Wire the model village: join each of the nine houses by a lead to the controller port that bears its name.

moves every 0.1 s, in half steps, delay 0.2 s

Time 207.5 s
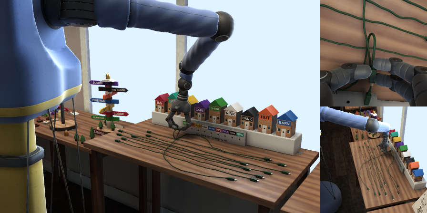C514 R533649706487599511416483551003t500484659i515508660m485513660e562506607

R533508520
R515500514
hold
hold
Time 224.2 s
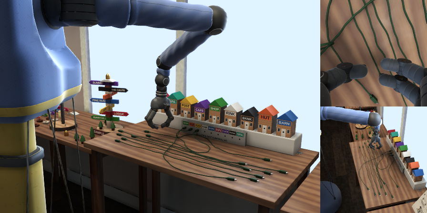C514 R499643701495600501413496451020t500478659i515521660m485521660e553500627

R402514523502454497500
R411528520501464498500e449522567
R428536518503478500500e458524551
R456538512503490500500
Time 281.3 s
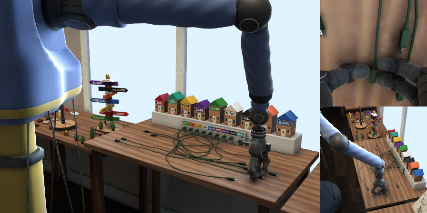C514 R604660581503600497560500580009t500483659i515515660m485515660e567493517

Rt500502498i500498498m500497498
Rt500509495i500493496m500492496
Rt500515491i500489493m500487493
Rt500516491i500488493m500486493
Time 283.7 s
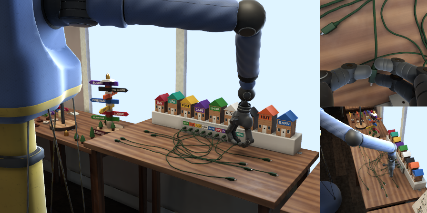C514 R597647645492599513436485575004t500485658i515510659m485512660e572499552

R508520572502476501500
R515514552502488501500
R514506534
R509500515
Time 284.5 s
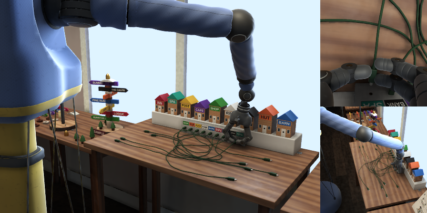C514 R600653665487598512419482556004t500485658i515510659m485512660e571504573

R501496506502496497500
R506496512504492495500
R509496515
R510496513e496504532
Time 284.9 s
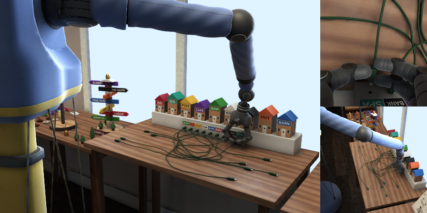C514 R600653666488598513417483554004t500485658i515510659m485512660e571504573

R509496512
R507496510
R507496510
R507494510
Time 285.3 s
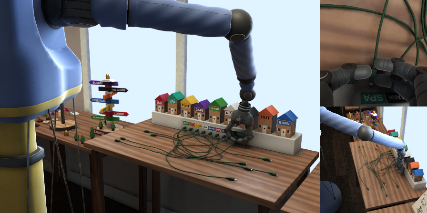C514 R603653669488598513417483553004t500485658i515510659m485512660e570504577

R509494515
R509494515
R507494513
hold
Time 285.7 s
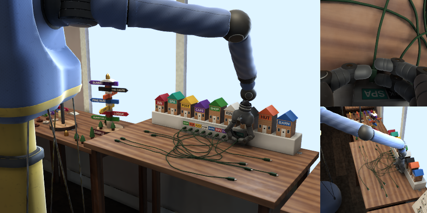C514 R604653671488598513417483553004t500485658i515510659m485513660e570505579

hold
hold
R500494503t500514492i500490495m500487493
R499494502t500506496i500498498m500495497
Rt500496499i500507500m500504499
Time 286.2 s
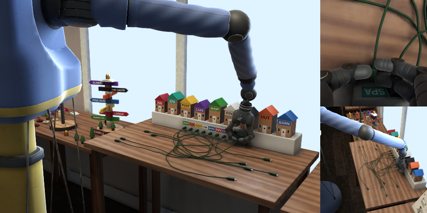C514 R604653671488599513417483553004t500485658i515510659m485513660e570505580

R499494502t500493501i500510501m500508500
Rt500492501i500510502m500508500
R496492499t500495501i500506501m500507500
R489474491t500498500i500502500m500505500
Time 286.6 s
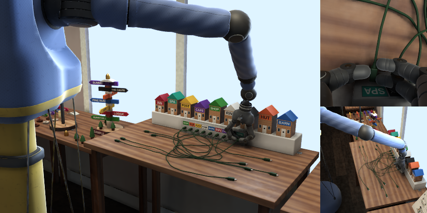C514 R605653671488598513417483553015t500481658i515517659m485517660e570505579

R481458478
R467452447498510499500t500501500m500499500
R455458420498520499500
R459470403498530499500m500498500
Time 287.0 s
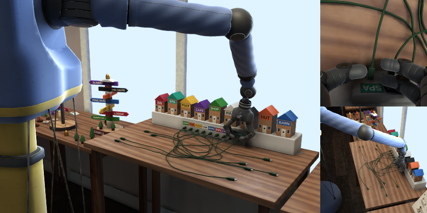C514 R603648669489599513417483553023t500477658i515521660m485523660e571502575

R465484395497540498500
R469494396494546498500m500499500
R470498398494546498500
R469498403494546498500
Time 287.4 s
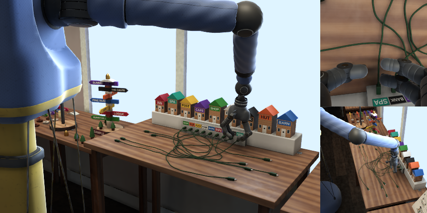C514 R594642647495599513433487573021t500478659i515521660m485521660e572497545

R466498403496548499500
R463498404496550499500
R463500404493550500500
R463500406493548500500
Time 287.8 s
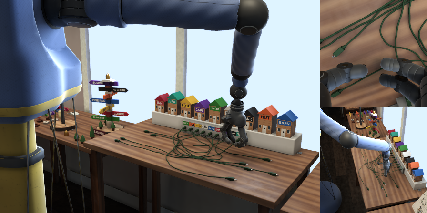C514 R588643627501599510463491592020t500478659i515521660m485521660e570494527

R465502405493548500500
R466502400494548501500
R467504399493546502500
R468508394493544502500
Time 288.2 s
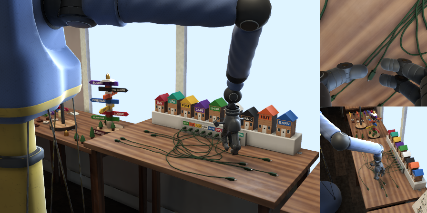C514 R581643606505600505499495600020t500478659i515521660m485521660e566490514

R470514394493540502500
R475524408496528502500
R480534427499514502500
R488538456500506500500
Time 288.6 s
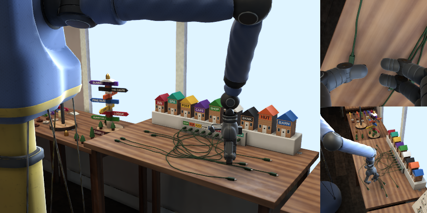C514 R576646586504600500527499596020t500478659i515521660m485521660e563487506

R496532479
R498518493
hold
hold
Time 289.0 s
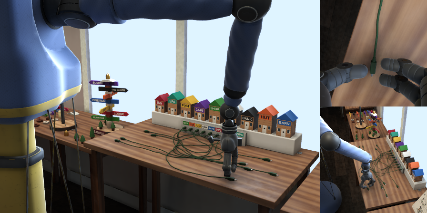C514 R573654575504600499534500594020t500478659i515521660m485521660e563486504

hold
R498504503500502500500
R498514506500504503500
R496520505
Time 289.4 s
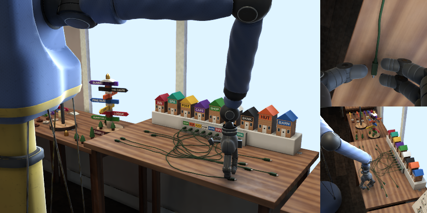C514 R573654575504600499534500594020t500478659i515521660m485521660e563486505

R497520500
R498514499
R498506499
R497502498
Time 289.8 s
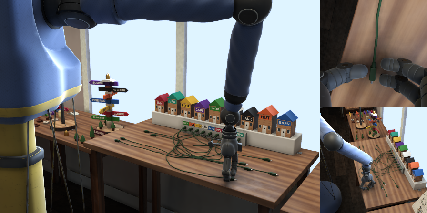C514 R573659576502600499535500593020t500478659i515521660m485521660e564488509

hold
hold
Ri500500501
Rt500503500i500496500m500496500
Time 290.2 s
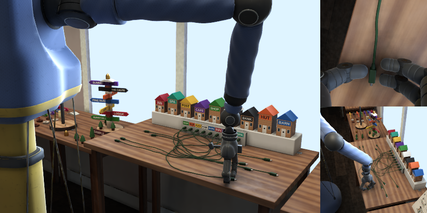C514 R573660576503600499535500593020t500478658i515521659m485521660e564488509

R497494498500500497500t500504500
R498492496t500504500i500496500m500495500
Rt500504500i500496500m500495500
R498496499t500503500i500496500m500496500
Rt500503500i500496500m500495500
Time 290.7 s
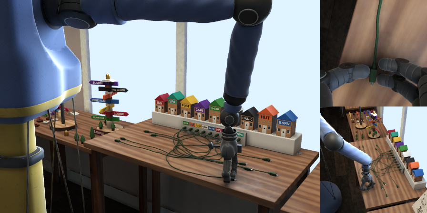C514 R573659576504600499535500593011t500483658i515516660m485516660e564488508

Rt500498500i500496500m500501500
Ri500496501m500501500
Ri500496501
Rt500504498i500499499m500497499
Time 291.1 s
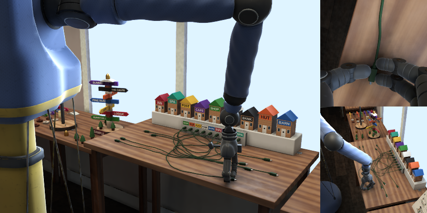C514 R573659576504600499535500594008t500482659i515512660m485515660e564488508

Rt500510496i500496497m500492497
hold
R497494500t500509496i500494497m500492497
R491478511t500511494i500493496m500490495
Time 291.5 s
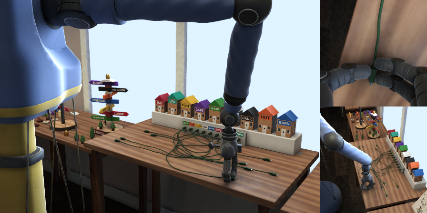C514 R573659576504600499535500594005t500485658i515511660m485513660e564488508

R488460526500498500500t500512494i500492496m500489495
R484446553500492500500t500512493i500491495
R480438578500486500500m500488494
R484440599500476500500t500514491i500489494m500487493
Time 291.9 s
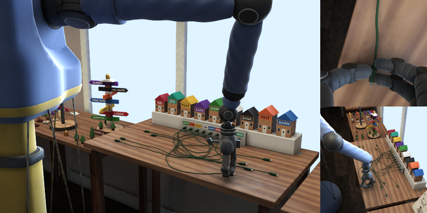C514 R571653581504600499533500594004t500485658i515511660m485513660e564487508

R487444606500468500500t500516490i500488493m500486492
R491450607500462500500i500487493m500485492
R496454608499458502500
R500460606499456502500
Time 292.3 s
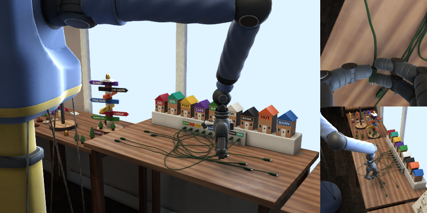C514 R569641603504600500512499599004t500486658i515511660m485513660e567490516

R502464605500456500500
R504468604501456498500
R502474605500454500500e516518588
R501480607498454499500
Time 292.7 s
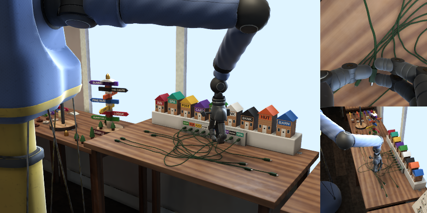C514 R570634626503600501479500598004t500485659i515511660m485513660e570495531

R501480614498452499500
R495486615500454500500
R492492610500456500500
R490494611501456498500
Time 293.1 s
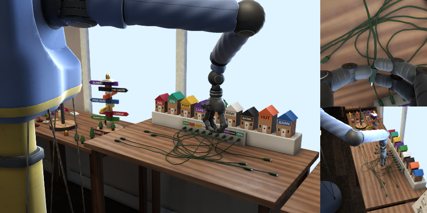C514 R570631650502600501447500585004t500485659i515511660m485513660e572499552

R489496613501458498500e494516606
R489500615501462498500e489514613
R491502617501468498500e484514616
R496508603501478498500e481518604
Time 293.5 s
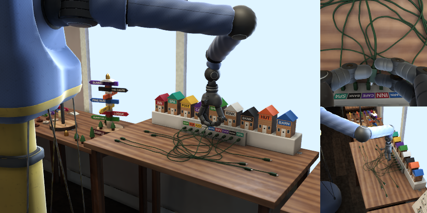C514 R568631675501600501423500564004t500485659i515511660m485513660e571502574

R504508586501490498500e480516588
R512506560
R512502537501500498500
R506500515
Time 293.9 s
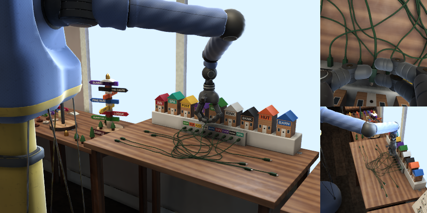C514 R569633694501600501417501556004t500485659i515511660m485513660e567504593

hold
R498496499
hold
R500496500500498500500
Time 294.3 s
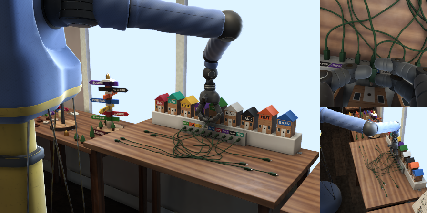C514 R570634696502600501417501556004t500485659i515511660m485513660e566505595

R508496506498494503500
R515496514495492506500
R515496517495494504500
R509496515
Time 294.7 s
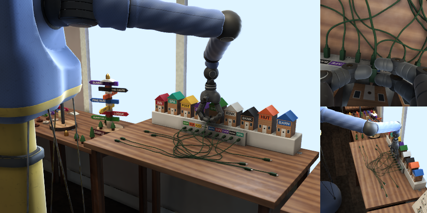C514 R572634698499600500415499553004t500485659i515511660m485513660e565505598

R507496510
R507496508
R505496509
R507496513
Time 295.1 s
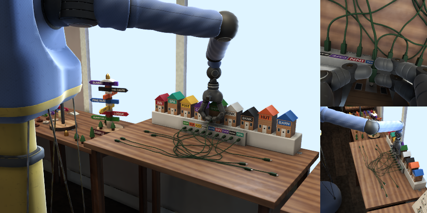C514 R575634701499600498415500552004t500486659i515511660m485513660e564505602

R511496516
R511496516
R510496513
hold
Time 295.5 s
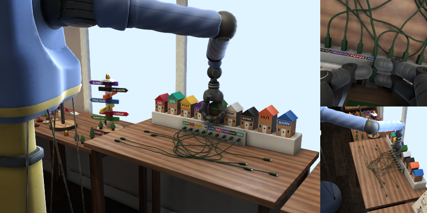C514 R576633702500600499414500552004t500486659i515511660m485513661e563506604

hold
R502498504t500515490i500488493m500486492
R498498499t500506495i500497496m500494496
R497498498t500496499i500506499m500504498
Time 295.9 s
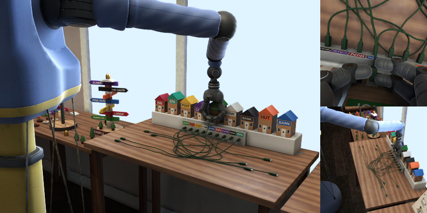C514 R576633702500600500415500552004t500486659i515511660m485513661e564506603

Rt500492501i500510500m500507499
Rt500491501i500510501m500507499
R497494498t500493501i500506501m500505501
R490478490t500495500
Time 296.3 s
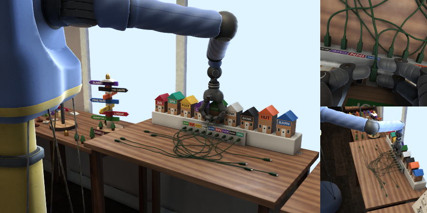C514 R576633702500600500415500552017t500479659i515519660m485519659e564506603

R481460475i500499500
R466452446499506502500t500501500i500499500e518478451
R455456415499516502500m500499500e524478420
R469472393500528500500t500503500e524490403
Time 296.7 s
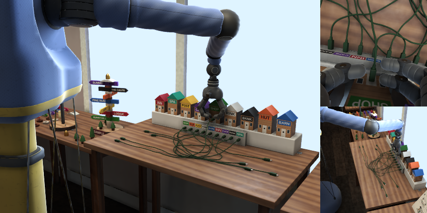C514 R573627697499600499416500554023t500475659i515520660m485521660e566502596

R490490381500538500500e521496397
R516504381499544502500
R533510392500546503500
R542514396500548500500
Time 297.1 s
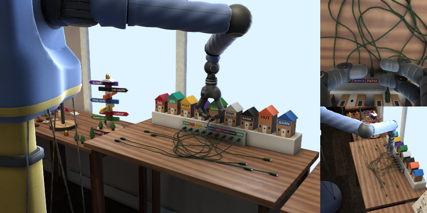C514 R570624673500600500432500573020t500478659i515520660m485520660e571499573

R547514400500550500500
R547514403500550500500
R549514404501550498500
R549514404500550497500
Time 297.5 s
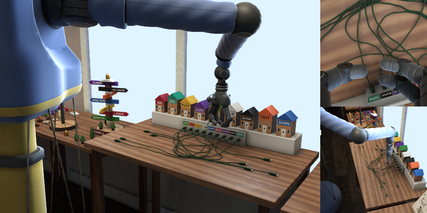C514 R581628652500600500463500593020t500478659i515520660m485520660e572498553

R550514405500550497500
R552518409501552498500
R552520409500552500500
R553520407498550499500
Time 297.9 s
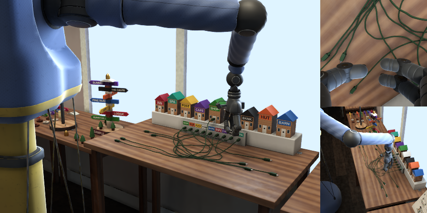C514 R591632634501600500495500600020t500478659i515520660m485520660e572497541

R552520406500548497500
R555524406500546497500
R557528403500544497500
R558534401500542497500
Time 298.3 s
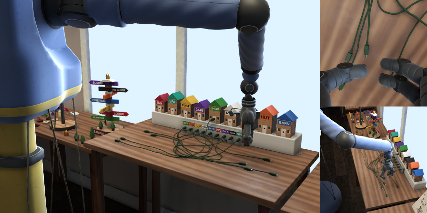C514 R604638612502600499536500593020t500478659i515520660m485520660e569493526

R556538404500538500500
R549544417500524500500
R538546434500510497500
R522542459500504497500
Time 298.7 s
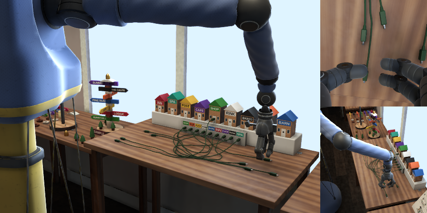C514 R617647592502600498559500581020t500478659i515520660m485520660e568492522

R509532479
R500516493
R497504498
hold
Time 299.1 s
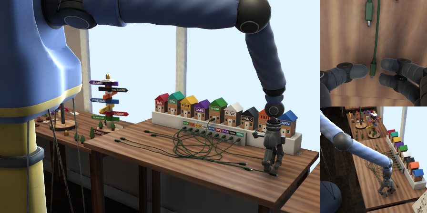C514 R621655586502600498561500579020t500478659i515520660m485520660e569494523

hold
R499504502500502500500
R499512502500504500500
R497518500
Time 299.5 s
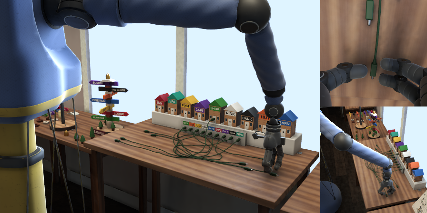C514 R621655587503600498561500579020t500478659i515520660m485520660e569495524

R498516499
R498512499
R498506499
R496502499
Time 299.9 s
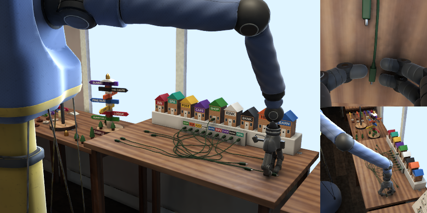C514 R621660587502600498562500578020t500478659i515520660m485520660e569497526

hold
Ri500501501
hold
R497498500t500503500i500497501m500496500
R498496499500502500500t500504500i500496501m500495500
R498492499t500505500i500495500m500495500
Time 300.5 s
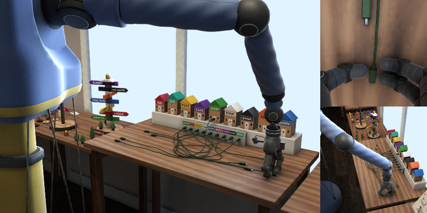C514 R621660587503600498562500578019t500478658i515520660m485520660e569497526

Rt500504500i500495500m500495500
Rt500503500i500495500m500495500
Rt500500501i500495500m500498500
Rt500498500i500495500m500501500
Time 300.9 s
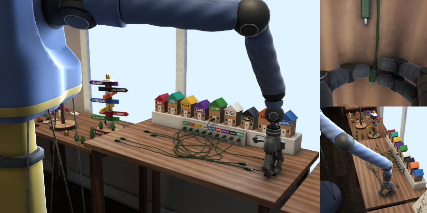C514 R621659587502600498563500578009t500483659i515515660m485515660e569496526

Rt500503498i500498498m500497498
Rt500510495i500494496m500491496
Rt500516491i500490493m500486493
Rt500516490i500488493m500486492
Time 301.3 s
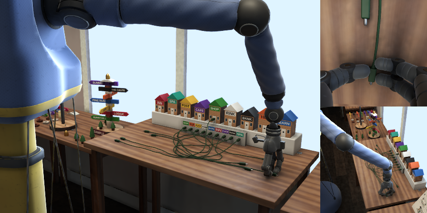C514 R621659587502600498563500578007t500483659i515511660m485514660e569496526

Rt500516490m500486492
R496492499
R490478510
R485460523500498500500
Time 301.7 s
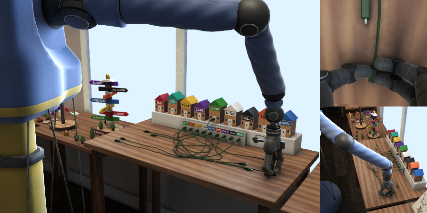C514 R621659587502600498563500578004t500485658i515511659m485512660e569496526

R475446546500488500500
R467438566500478500500
R466440577500466500500
R465444582500456500500
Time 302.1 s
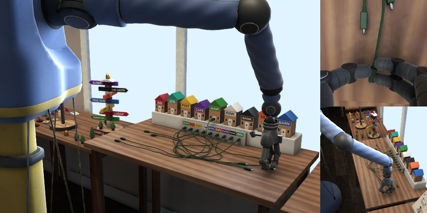C514 R617651594503600498558500581004t500485658i515511659m485512660e569494524

R467450583500452500500
R472456579499450502500
R475460579499448502500e511510549
R475464579500448500500e509508550
